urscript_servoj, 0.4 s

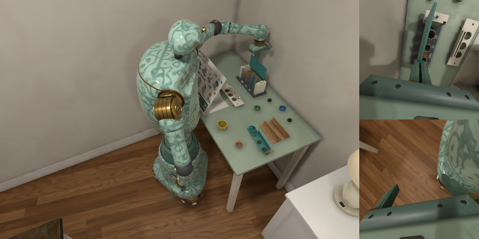R joints 24 26 -123 52 -121 31 -118, 22 -298 480, -41 -5 -91, 20 97 -15, 110. L joints 66 72 -62 79 117 -103 -21, 467 527 961, 4 -6 -100, -84 -54 0, 3. Torso joints 352. Base. Camera 308 -869 1956, -20 61 -77, 97 21 -8
servoj([0.4245, 0.4539, -2.1454, 0.9061, -2.1128, 0.5361, -2.0511]) # right
rq_move(0) # right
servoj([1.1562, 1.2615, -1.0748, 1.3703, 2.0413, -1.8013, -0.3621]) # left
rq_move(248) # left
set_torso([0.352])
set_base([0.000, 0.000, 0.0000])

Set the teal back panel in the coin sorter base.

servoj([1.1342, 1.2571, -1.0763, 1.3660, 2.0227, -1.7675, -0.3793]) # left
rq_move(255) # left
set_base([0.000, 0.000, 0.0001])
